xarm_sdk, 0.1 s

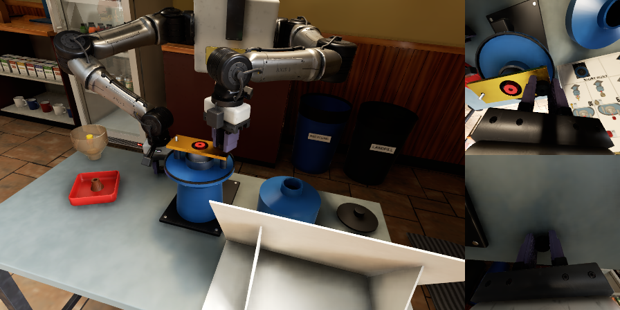R 437 -204 16, -1 0 -100, 9 -100 0, 24. L 604 6 231, -1 0 -100, 61 79 0, 23. Camera 1156 25 552, -84 0 -54, -4 100 6
right.set_servo_cartesian([436.8, -204.2, 16.1, -180.0, 0.3, 5.3])
right.set_gripper_position(216)
left.set_servo_cartesian([604.5, 5.9, 231.2, -179.8, -0.2, 142.3])
left.set_gripper_position(209)

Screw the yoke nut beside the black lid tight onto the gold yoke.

right.set_servo_cartesian([437.2, -205.0, 16.1, -180.0, 0.2, 5.3])
right.set_gripper_position(122)
left.set_servo_cartesian([606.4, 4.8, 231.2, -179.8, 0.0, 114.7])
left.set_gripper_position(123)
